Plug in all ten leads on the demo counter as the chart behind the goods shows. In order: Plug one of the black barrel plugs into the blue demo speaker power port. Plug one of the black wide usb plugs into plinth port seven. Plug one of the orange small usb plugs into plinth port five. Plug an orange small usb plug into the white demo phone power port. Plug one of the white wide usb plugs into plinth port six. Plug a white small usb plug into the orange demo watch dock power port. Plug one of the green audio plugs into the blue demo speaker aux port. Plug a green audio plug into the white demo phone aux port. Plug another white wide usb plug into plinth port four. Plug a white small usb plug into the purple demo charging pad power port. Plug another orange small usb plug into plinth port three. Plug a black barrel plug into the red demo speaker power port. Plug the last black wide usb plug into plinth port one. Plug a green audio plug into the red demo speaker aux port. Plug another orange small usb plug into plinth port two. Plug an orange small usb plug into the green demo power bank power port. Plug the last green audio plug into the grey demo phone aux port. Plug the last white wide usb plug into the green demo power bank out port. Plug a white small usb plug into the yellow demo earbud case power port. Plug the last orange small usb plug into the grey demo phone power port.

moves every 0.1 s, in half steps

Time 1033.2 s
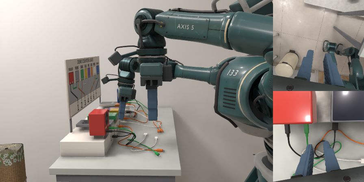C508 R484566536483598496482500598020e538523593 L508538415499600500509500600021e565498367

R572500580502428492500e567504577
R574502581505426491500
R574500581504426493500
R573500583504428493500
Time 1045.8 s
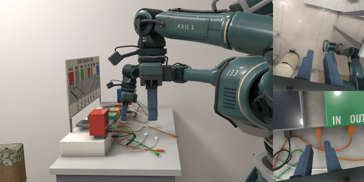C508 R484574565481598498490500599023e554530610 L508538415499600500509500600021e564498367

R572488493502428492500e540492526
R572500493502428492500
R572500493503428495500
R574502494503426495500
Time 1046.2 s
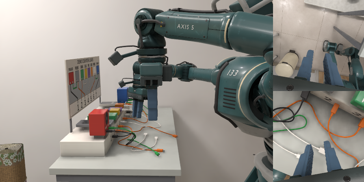C508 R500572563488599492440499580023e563529616 L508538415499600500509500600021e565498367

R574500494506426494500
R573500496505426496500
R573502496505426496500
R573502496506428497500
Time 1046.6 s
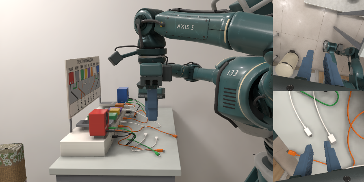C508 R516572562496599491406499534023e571530619 L508538415499600500509500600021e564498367

R571500495505428498500
R571500495505426498500e536492513
R570500497506428501500
R563500498504436500500
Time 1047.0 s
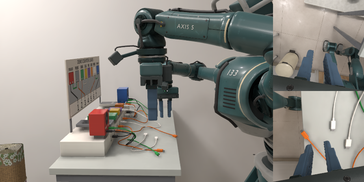C508 R532573561499600495402498480023e578529622 L508538415499600500509500600021e564498367

R553500499504444500500
R537500499504460500500
R523500499502476501500
R510500499
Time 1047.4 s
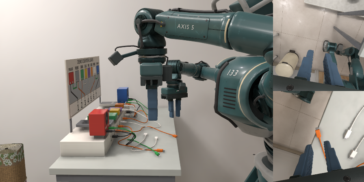C508 R540573561500600498413499450023e583529623 L508538415499600500509500600021e565498367

hold
hold
R499514502496500495500
R499530502492500493500
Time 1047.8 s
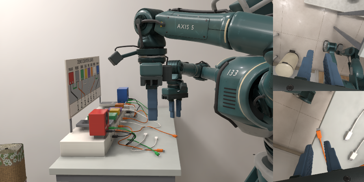C508 R541574561501600496414499449023e584529623 L508538415499600500509500600021e565498367

R496548503487502491500
R495558502483504489500
R495560502484502491500
R497558501489502494500
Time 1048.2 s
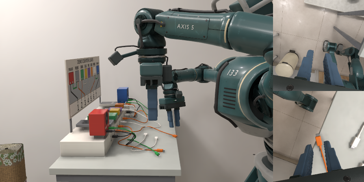C508 R540585561508599485413500451023e587532624 L508538415499600500509500600021e565498367

R499550502495502497500
R500538500496500498500
R500524500
R498514499
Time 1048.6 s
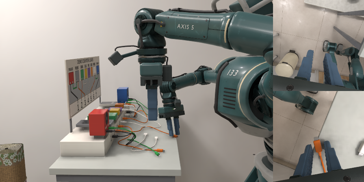C508 R540594561510598482413500451023e587534624 L508538415499600500509500600021e565498367

hold
R500502500
hold
hold
R500500500500500500477
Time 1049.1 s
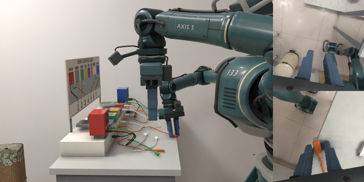C508 R539595561510598482413500451023e587535624 L508538415499600500509500600021e565498367

hold
hold
hold
hold
hold
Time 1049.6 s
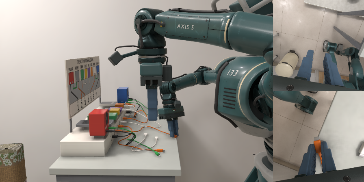C508 R539595561510598482413500451012e587535624 L508538415499600500509500600021e565498367

hold
hold
R500486500500504500500
R500466500500512500500
R495440502500522500500
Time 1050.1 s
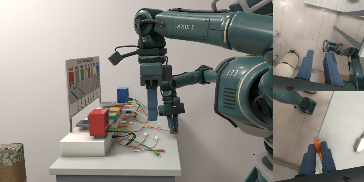C508 R539590561509598481410500457012e588534624 L508538415499600500509500600021e564498367

R488422500500534500500
R478424502501546498500
R465436506501554498500
R452458508498556499500
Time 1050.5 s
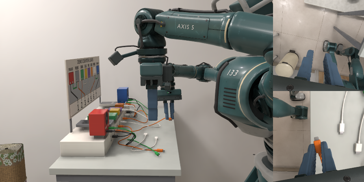C508 R533574562502598480400500491012e587531624 L508538415499600500509500600021e565498367

R446478507500558500500e480490496 Le500500500
R442492510500558500500
R440500510500558500500
R440504510500558500500
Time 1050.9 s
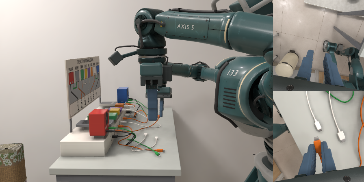C508 R520573564494598480406501535012e582530623 L508538415499600500509500600021e565498367

R440502510500558500500
R439502512499558502500
R439502512501556503500
R440504510502556501500
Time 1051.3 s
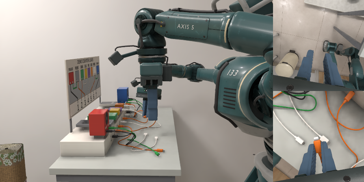C508 R507573567485598485430501572012e575530621 L508538415499600500509500600021e565498367

R440504510500558500500e464494487
R440502513500558500500
R440502513499558502500
R440504513499558502500
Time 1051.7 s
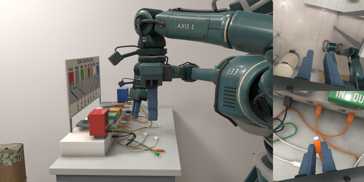C508 R494574570480598492468501595012e567530617 L508538415499600500509500600021e565497367

R442502514502556501500
R448502513502552501500
R457500508499544502500
R469500506499530502500e480492487 Le502500501
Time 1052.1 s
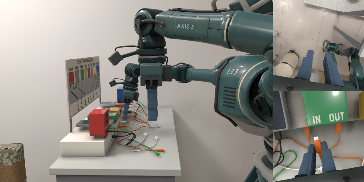C508 R483574573479598499504502600012e558530613 L508538415499600500509500600021e565497367

R481500506502518501500
R492500502500508500500
R497500501500502500500
R500500500
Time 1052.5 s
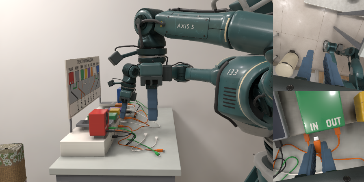C508 R481574573478598501509501600012e557529612 L508538415499600500509500600021e565497367

hold
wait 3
R496500503
R494500503
R494500503
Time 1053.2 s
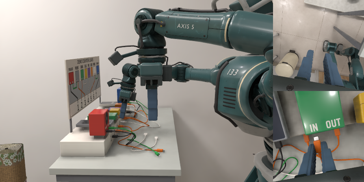C508 R481574574478598501509501600012e556529611 L508538415499600500509500600021e565497367

R492500502
R490500501
R490500501
R488498500500502500500
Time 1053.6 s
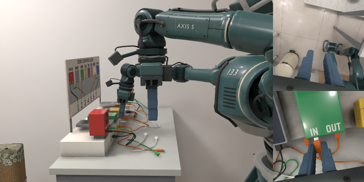C508 R479574574479598501509501600012e555529611 L508538415499600500509500600021e565497367

R488498500
R486498501
R483500502
R478500502
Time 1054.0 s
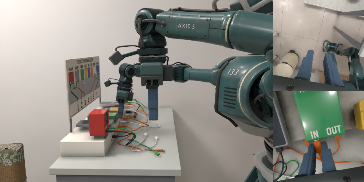C508 R478574574480598501510501599012e554529609 L508538415499600500509500600021e565497367

R478500502
R497502501499500502500
R497500501500500504500
hold
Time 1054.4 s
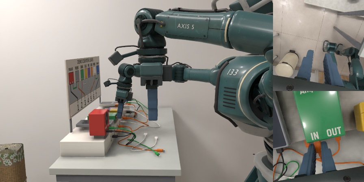C508 R477574574480598501510501599012e554529610 L508538415499600500509500600021e565497367

hold
hold
hold
R498500499501500503500
R500500500
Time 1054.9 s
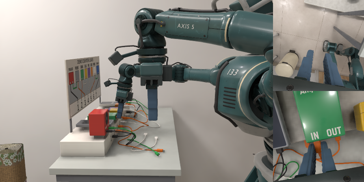C508 R477574574479598501510501599012e554529610 L508538415499600500509500600021e565497367

hold
R503498499
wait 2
R501498498500500500514
R501498498500500500511
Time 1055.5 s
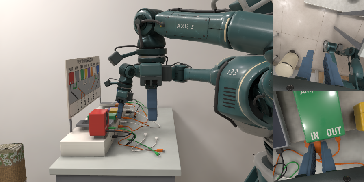C508 R477574574479598501510501599012e554529610 L508538415499600500509500600021e565497367

hold
hold
R501500503
R502492501
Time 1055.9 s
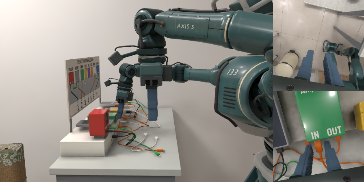C508 R478574574479598501510501599023e554529610 L508538415499600500509500600021e565497367

R505480498500498500500
R514468492500492500500
R524462481501482498500
R533470456500460496500
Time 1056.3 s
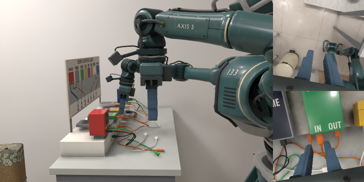C508 R481568572479598500503501600023e555527611 L508538415499600500509500600021e565497367

R540486435501440494500
R541498424501430494500
R542500423501428494500e483494486
R543500421503426495500
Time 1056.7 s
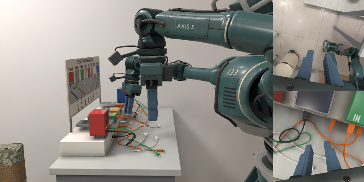C508 R489566556485599492455501589023e553527609 L508538415499600500509500600021e565497367

R542500423505426496500
R542502423505426496500
R543500425505428496500
R543500425505428496500
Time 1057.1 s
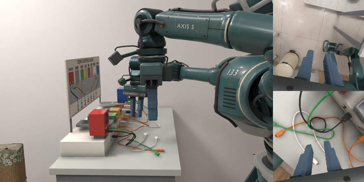C508 R499566539493599490414499551023e546527603 L508538415499600500509500600021e565497367

R541500424504426497500e464496462
R540500426505426498500e462494457
R542502427505428498500e462492452
R542502427504428500500
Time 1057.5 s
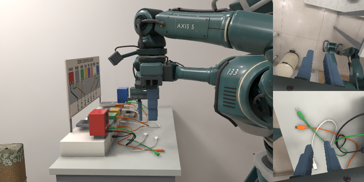C508 R508567523500600492400500497023e538526594 L508538415499600500509500600021e565497367

R539502428505428503500
R536512433505434503500
R530522446504446502500
R519526465502466501500
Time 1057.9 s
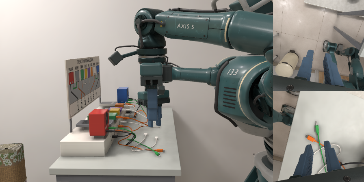C508 R515569508501600497414499450023e531526582 L508538415499600500509500600021e565497367

R509524484500484500500
R502514496
R500504500
hold
R500500500
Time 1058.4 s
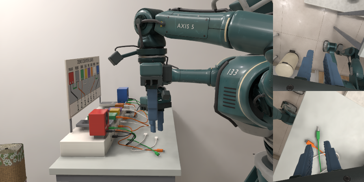C508 R516572506501600497417499444023e530528581 L508538415499600500509500600021e565497367

R500502500500502500497
R499514502496506498500
R500530504491512495500
R501546507486520492500
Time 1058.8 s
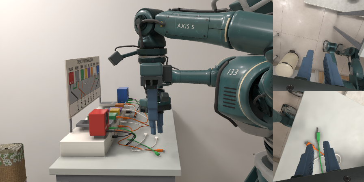C508 R516576507503600494415499448020e531531583 L508538415499600500509500600021e565497367

R500558509484526491500
R499562506486524492500
R500558504488518493500e519534524
R500548504493510496500e514522517
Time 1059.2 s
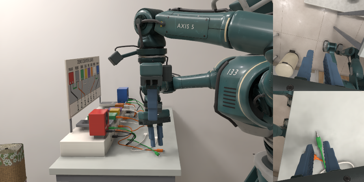C508 R516589508507598482407500463020e535540589 L508538415499600500509500600021e565497367

R499538502
R500528500500502500500
R500516500
R500506500
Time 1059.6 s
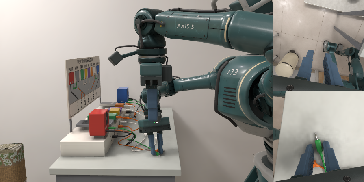C508 R516595508507598481406500465020e536543590 L508538415499600500509500600021e565497367

hold
hold
R500500500500500500480
hold
hold
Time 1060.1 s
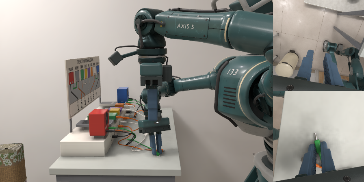C508 R516595508507598481406500465009e536543590 L508538415499600500509500600021e565497367

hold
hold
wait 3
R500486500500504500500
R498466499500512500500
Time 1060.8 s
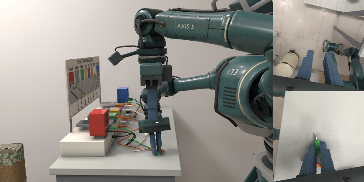C508 R516594508507598481406500466009e536542590 L508538415499600500509500600021e565497367

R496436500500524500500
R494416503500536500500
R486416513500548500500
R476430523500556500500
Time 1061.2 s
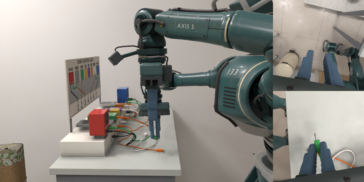C508 R514578510501598480400499492010e536535591 L508538415499600500509500600021e565497367

R468452530498558499500e511466517
R461474534501560498500
R459488537501560498500
R458496539500560500500
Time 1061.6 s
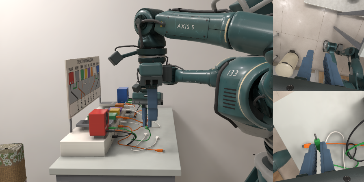C508 R507571517493598481407501537009e539530595 L508538415499600500509500600021e565497367

R457500541499560502500
R456500542500560500500
R458500543500560500500
R458500543502560501500
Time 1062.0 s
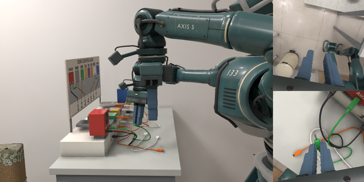C508 R497570526485598486433501575009e542530599 L508538415499600500509500600021e565497367

R459500542502560501500
R459500542500560500500e504488505
R458502543500560500500
R459504542500560500500
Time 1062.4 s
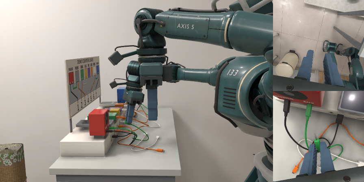C508 R488570536481598494474501596009e542528599 L508538415499600500509500600021e565497367

R462512536502554501500
R467518532501544503500
R477520522499530502500
R487520511500516500500
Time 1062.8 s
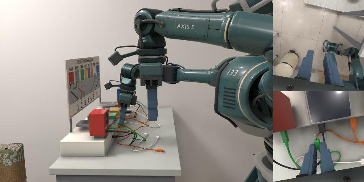C508 R481574543480598501507501600009e542529599 L508538415499600500509500600021e565497367

R494512503
R497504501
R500500500
hold
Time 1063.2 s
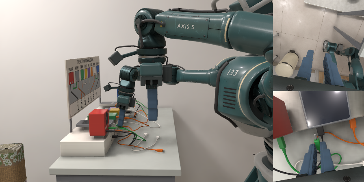C508 R481576543480598501510500600009e541530598 L508538415499600500509500600021e565497367

hold
R496500503
R494498503
R493498505
R493498505
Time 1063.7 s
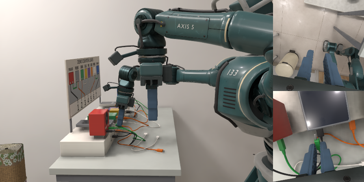C508 R479575544480598501510500600009e541530598 L508538415499600500509500600021e565497367

R492500502
R490500501
R490500501
R487500502
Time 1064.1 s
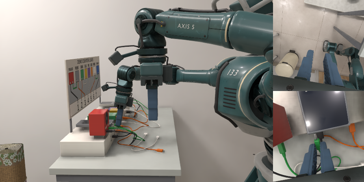C508 R478575545480598501509500600009e540530597 L508538415499600500509500600021e565497367

R485500503
R480500503
R478500504
R473498504
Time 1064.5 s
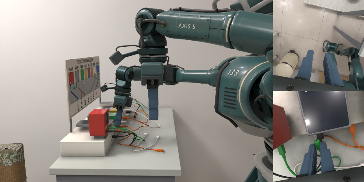C508 R478576545482598501509500600009e540530596 L509537415499600500509500600021e565497367

R473496504499502506500
R471492503
R480498503
R480504503
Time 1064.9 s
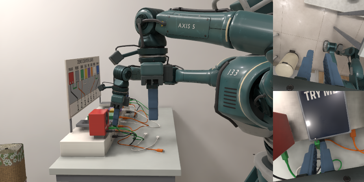C508 R475575545482598501510501600009e539530595 L509537415499600500509500600021e565497367

R475504505
R470504504
R496504500501500503500
R497502501500500504500
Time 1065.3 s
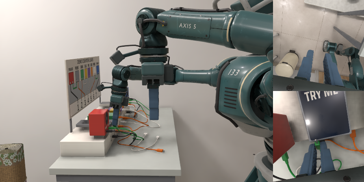C508 R475575545482598501509500600009e538530595 L509538415499600500509500600021e565497367

R497502501
hold
hold
hold
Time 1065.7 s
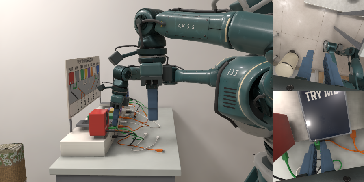C508 R475575545482598501509501600009e539530595 L508538415499600500509500600021e565497367

R499502502500502504500
R501502503
hold
hold
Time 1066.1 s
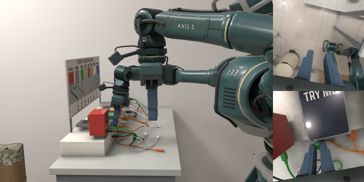C508 R475575545480598501510501599009e539531596 L508538415499600500509500600021e565497367

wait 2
R501502498
R498502499501498498500
R493500501
R488500500
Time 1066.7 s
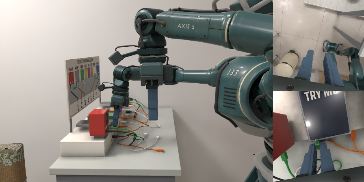C508 R475575545481598501509500600009e539530595 L508538415499600500509500600021e565497367

R486502501
R481504501
R476504503
R473504504
